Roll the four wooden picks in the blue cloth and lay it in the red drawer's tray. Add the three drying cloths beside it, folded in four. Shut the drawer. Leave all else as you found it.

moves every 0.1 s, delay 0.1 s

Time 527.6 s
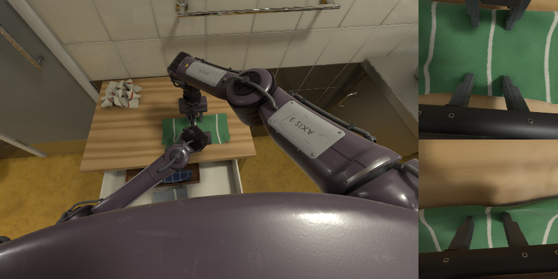C562 R483666362500600493599501512044e523568310 L486664339495588547599500512044e424619251

R502501497500500499504 L500504499499500500504
hold
R502501497 L499503499500500500493
hold
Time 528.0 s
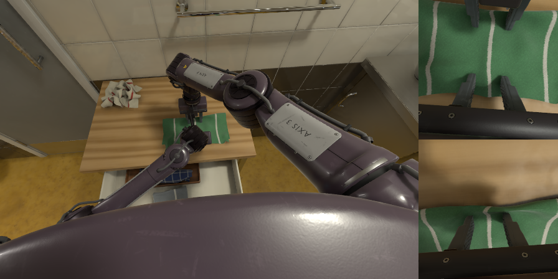C562 R483666362501600493599500512044e521569309 L486664339495588547599499512038e424619251

L500504499
R502502497500500500493 L500504499499500501493
L500503499
L500503499499500500493
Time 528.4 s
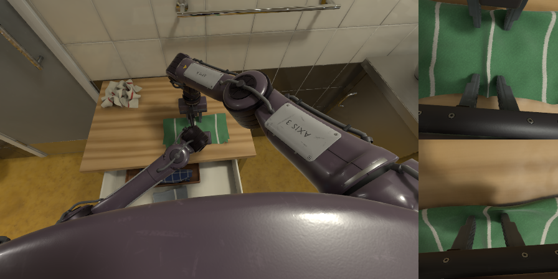C562 R483666363501600494599500512038e521569309 L486664339494588547599500512025e424619251

R503501497500500500504
R502501497500500500504 L500503498500500500493
R502502497500500500504
L500503499499500501496
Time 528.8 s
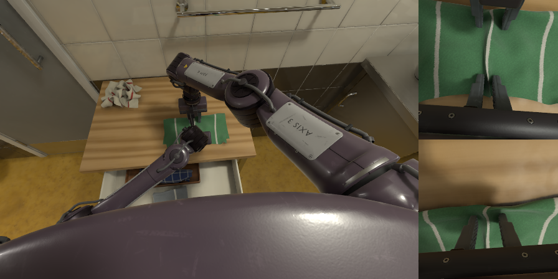C562 R483666362501600494599500512032e522568309 L486664339495588547599499512012e424619251

hold
R503501497499500500504 L499503499500500501497
R503501497499500500504 L499503499500500501500
R502502497500500500504 L499504499499500501497
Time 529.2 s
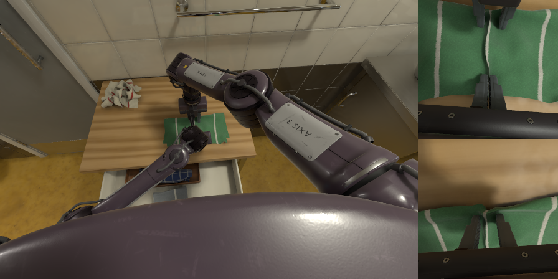C562 R483666362501600493599500512020e521569309 L486664339495588547599499512002e424619250

R502502497500500500504 L499504499
R502502497500500500504
R502502497500500500504 L499503499500499501504
R502501497500500500504
